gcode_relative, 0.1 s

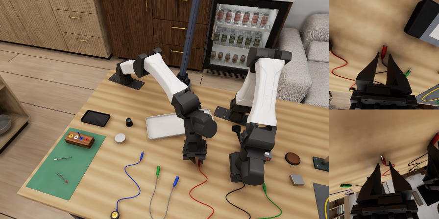R 355 223 838, 42 35 -84, -30 92 24, 25. L 314 355 839, 1 -1 -100, -32 95 -1, 26. Camera 764 290 1562, -60 -31 -74, -44 90 -1

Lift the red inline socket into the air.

T1 G91 G1 X0.0 Y0.0 Z0.0 A0.0 B0.0 C0.0 S25.1
T2 G91 G1 X0.2 Y0.1 Z-1.9 A0.0 B0.0 C0.0 S25.3
